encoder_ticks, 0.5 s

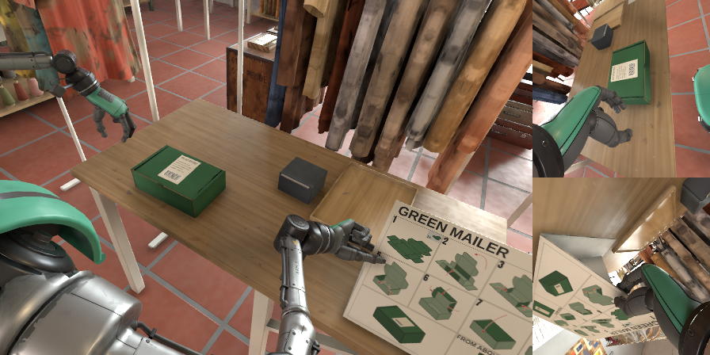R joints 36 74 -54 104 -1 -68 -13, 510 -540 149, 21 -97 -9, 83 22 -51, 0, tips 15 39 124, 23 53 125, 6 53 124, -10 42 56, -22 42 51. L joints 85 71 -85 107 97 -60 -24, 465 250 166, -8 12 -99, -55 82 15, 40, tips 15 -19 125, 24 -74 125, 6 -74 125, -10 -40 66, -21 -39 59. Torso joints 292. Base. Camera 24 -500 714, 66 35 -66, 52 -85 7
2460,2889,1436,3232,2033,1278,1899,0,15,39,124,23,53,125,6,53,124,-10,42,56,-22,42,51,3014,2859,1077,3266,3150,1363,1779,40,15,-19,125,24,-74,125,6,-74,125,-10,-40,66,-21,-39,59,292,0,0,2048

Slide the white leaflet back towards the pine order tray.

2473,2794,1428,3291,1993,1141,1871,0,16,51,119,22,46,123,6,48,122,-10,42,56,-21,41,51,3014,2859,1077,3266,3150,1363,1778,40,15,-19,124,24,-74,125,6,-75,126,-10,-41,66,-21,-39,60,292,0,0,2048
